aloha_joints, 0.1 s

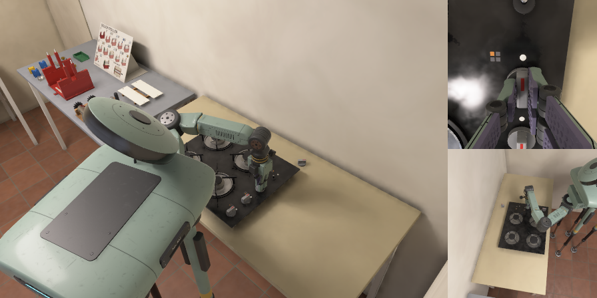R joints -40 106 79 128 71 89 -70, 553 -162 897, 0 1 -100, -32 -95 -1, 11. Torso joints 616. Base. Camera -347 -547 1972, 64 38 -66, 45 -89 -8
[-0.699, 1.845, 1.378, 2.227, 1.239, 1.559, -1.224, 0.10, 0.616, 0.000, 0.000, 0.000]

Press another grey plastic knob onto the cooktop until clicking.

[-0.697, 1.838, 1.394, 2.231, 1.253, 1.551, -1.226, 0.00, 0.616, 0.000, 0.000, 0.000]
